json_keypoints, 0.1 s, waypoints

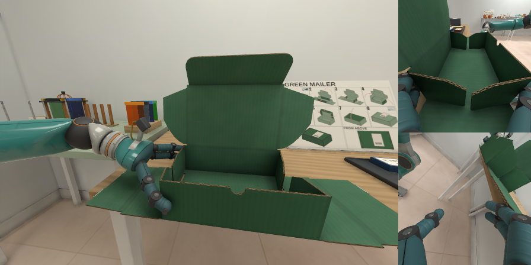R 338 -302 726, 29 87 -40, 70 10 71, 77, tips 0 -48 146, 12 46 147, -12 46 147. L 447 76 820, 1 -93 -36, -100 0 -4, 126, tips 0 95 132, 12 -85 139, -12 -82 142. Base. Head 7 16. Camera 192 11 986, 96 12 -27, 12 -99 0
{"right": {"points": [303.1, -406.6, 774.6, 303.7, -307.1, 692.0, 371.5, -297.8, 760.1], "thumb": [0.0, -47.5, 145.7], "index": [11.5, 46.0, 146.5], "middle": [-11.5, 46.2, 146.8]}, "left": {"points": [445.6, 188.0, 863.3, 374.3, 76.1, 817.0, 520.3, 76.0, 823.1], "thumb": [0.0, 94.6, 131.6], "index": [11.5, -84.8, 139.0], "middle": [-11.5, -82.2, 141.6]}, "base": [0.0, 0.0, 0.000], "head": [0.120, 0.275]}

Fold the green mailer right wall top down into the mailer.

{"right": {"points": [303.0, -400.4, 803.3, 301.5, -301.0, 719.8, 371.4, -290.9, 789.8], "thumb": [0.0, -49.2, 145.6], "index": [11.5, 47.8, 146.5], "middle": [-11.5, 48.0, 146.8]}, "left": {"points": [445.2, 187.0, 862.4, 374.5, 74.8, 816.3, 520.4, 75.4, 822.3], "thumb": [0.0, 88.4, 136.2], "index": [11.5, -79.4, 141.8], "middle": [-11.5, -75.3, 144.7]}, "base": [0.3, 0.4, 0.000], "head": [0.117, 0.273]}
